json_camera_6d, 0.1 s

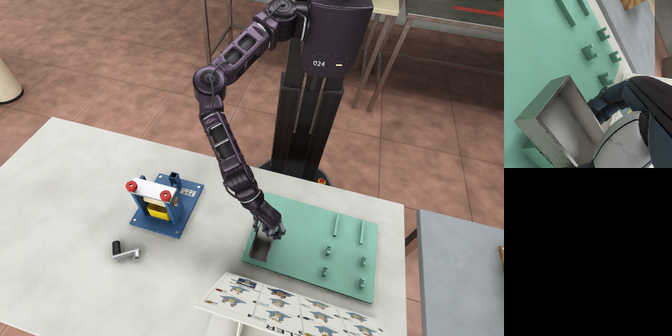R 41 184 848, -12 80 58, 95 26 -16, 47, tips 13 9 105, 20 69 105, 5 69 105, -8 34 53, -18 33 47. Base. Camera 860, 3 -60 -80
{"arm": {"position": [0.041, 0.184, 0.848], "rotation": [0.283, -0.533, 0.798, 0.951, 0.261, -0.163], "gripper": 0.047, "thumb": [0.013, 0.009, 0.105], "index": [0.020, 0.069, 0.105], "middle": [0.005, 0.069, 0.105], "ring": [-0.008, 0.034, 0.053], "little": [-0.018, 0.033, 0.047]}, "base": [0.000, 0.000, 0.000]}

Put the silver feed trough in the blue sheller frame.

{"arm": {"position": [0.042, 0.176, 0.839], "rotation": [0.283, -0.533, 0.798, 0.951, 0.261, -0.163], "gripper": 0.032, "thumb": [0.015, 0.037, 0.098], "index": [0.019, 0.054, 0.103], "middle": [0.005, 0.055, 0.102], "ring": [-0.008, 0.034, 0.051], "little": [-0.017, 0.033, 0.046]}, "base": [0.000, 0.000, 0.000]}
